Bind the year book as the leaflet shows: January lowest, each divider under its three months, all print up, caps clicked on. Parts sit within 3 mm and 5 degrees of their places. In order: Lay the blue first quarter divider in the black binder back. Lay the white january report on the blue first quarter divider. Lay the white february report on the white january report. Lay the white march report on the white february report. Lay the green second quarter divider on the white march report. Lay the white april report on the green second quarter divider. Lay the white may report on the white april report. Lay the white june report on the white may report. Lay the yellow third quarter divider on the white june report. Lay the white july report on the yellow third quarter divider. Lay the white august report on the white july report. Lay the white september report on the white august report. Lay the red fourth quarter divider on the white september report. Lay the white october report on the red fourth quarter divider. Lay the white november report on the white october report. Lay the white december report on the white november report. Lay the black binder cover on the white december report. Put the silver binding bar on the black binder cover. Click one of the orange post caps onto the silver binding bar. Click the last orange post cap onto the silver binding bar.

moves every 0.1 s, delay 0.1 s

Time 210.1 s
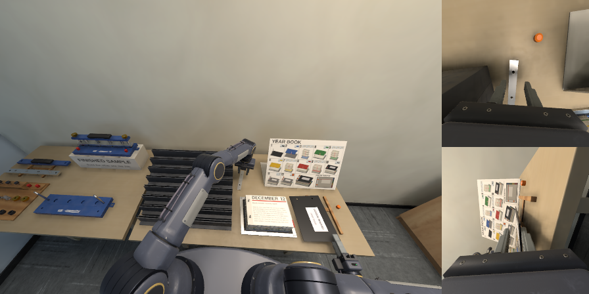C544 R632694301508510599515598489024e637611243 L538694389500600500596500472039e492606332

hold
hold
hold
hold
hold
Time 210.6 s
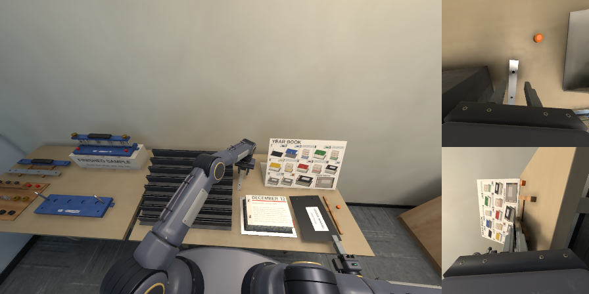C544 R632694301508510599515598488004e637611243 L538694389500600500596500472039e492606332

hold
R499496499
R500484500
R500469500500498500500
R502457503500492501500
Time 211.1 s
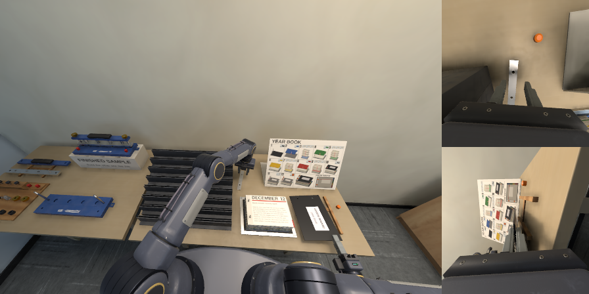C544 R632691301508511599515598488003e636607243 L538694389500600500596500472039e492606332

R504450506500487501500
R503453509500483501500
R499461510499482501500
R494472510499482501500
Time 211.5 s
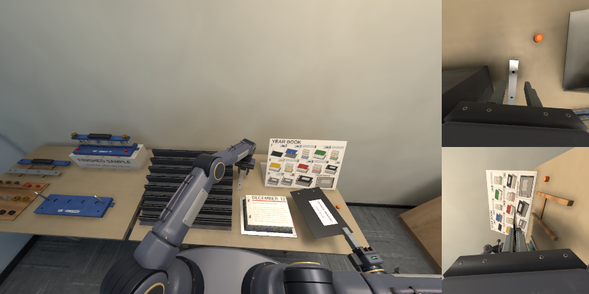C544 R633672303490513599516598489003e632587248 L538694389500600500596500472039e492606332

R489481511499482501500
R485489513499481501500
R483493514499481501500
R481494515499481502500
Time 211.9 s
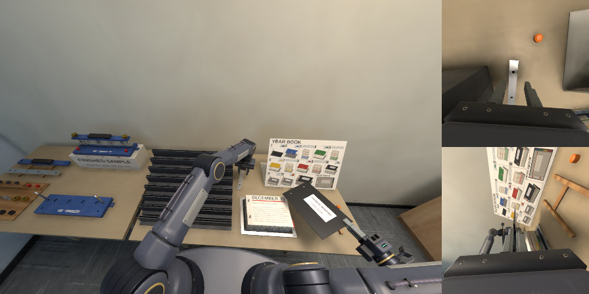C544 R630664309463515592518598491003e628580254 L538694389500600500596500472039e492606332

R479494515499482502500
R479495515499482502500
R477496516499481502500
R476498517499482501500
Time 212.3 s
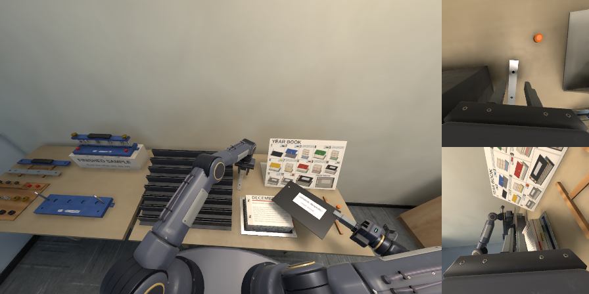C544 R621662316438516577517598493003e628580262 L538694389500600500596500472039e492605332

R475498518498482501500
R473499519498482502500
R472500519499482502500
R470501519499481502500
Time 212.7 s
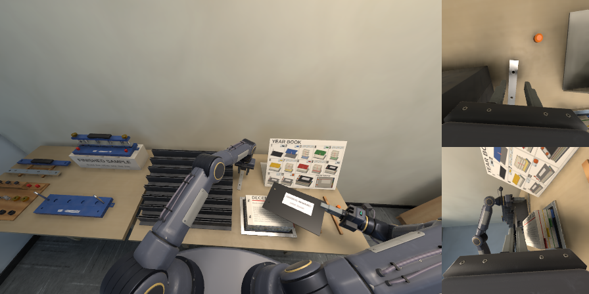C544 R611662324419517556517598495003e627582272 L538694389500600500596500472039e492605332

R469501520498481501500
R468501519498482501500
R467502519498482502500
R468503518498483502500
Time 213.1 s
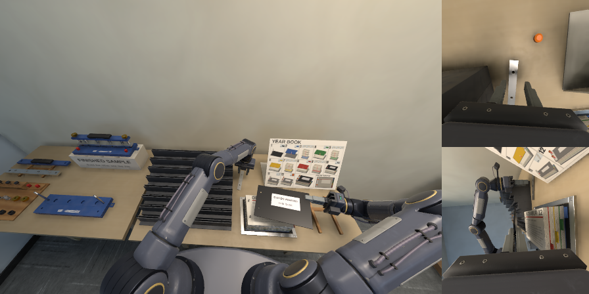C544 R598663333406517529517599498003e624587284 L538694389500600500596500472039e492605332

R469505516499484501500
R480512509499490501500
R491517503
R497512500
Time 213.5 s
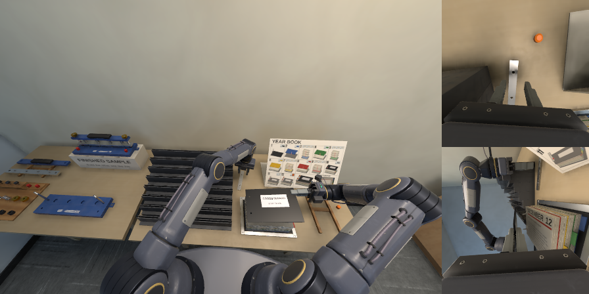C544 R586666340401516507516599499003e621593296 L539694389500600500596500472039e492605331

R498503499500500500500e503506499
hold
R499498499
R500499500 L499500499500500500503
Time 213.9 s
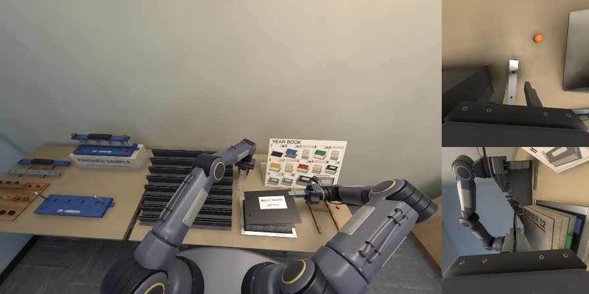C544 R585670340401516506516599499003e621596296 L539694389500600500596500472039e492605331

R502502499 L498507499500499500500
R504505497500502501500 L498514499
R503507497 L498518499500499500500
R501508498 L498519499
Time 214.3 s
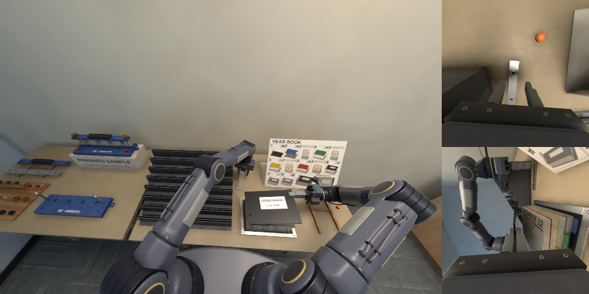C544 R587671340401515507515599499003e622598296 L538697389500600500596500473042e493608332

R499509500 L498517499
R498509499 L499513499
R498506499 L499506498
hold
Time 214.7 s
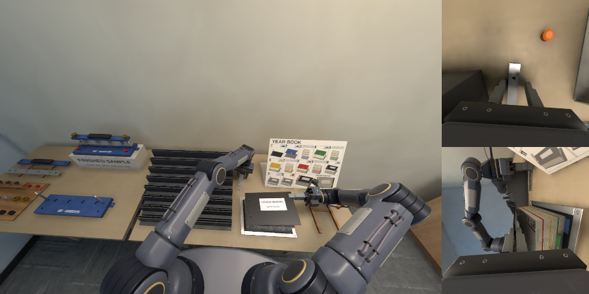C544 R587676339401515508515599499003e623602297 L538705389500600500596500473042e494614332

L499498499
R499498499500500499537 L499498499500500500460
L499499499500500500460
L499499499500500500460
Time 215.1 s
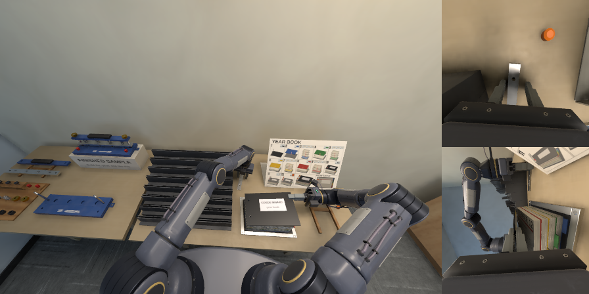C544 R587676340402516508516599499003e623602297 L538705389500600500596500473042e493614332

R499499499
L499499499500500500465
hold
R502499499 L499497498
